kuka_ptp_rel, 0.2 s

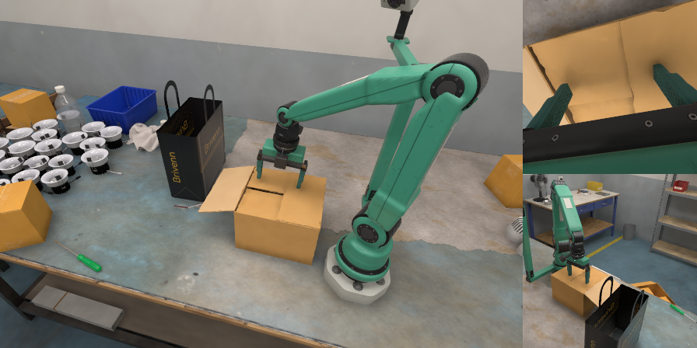R joints 29 -9 132 52 62, 257 -142 938, 7 -4 -100, -100 1 -7, 110. Camera 167 494 1472, 17 -76 -63, -97 -24 3

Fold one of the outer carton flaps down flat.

PTP_REL {A1 -0.76, A2 -1.31, A3 -2.47, A4 3.71, A5 -0.12}
GRIP(69.9)
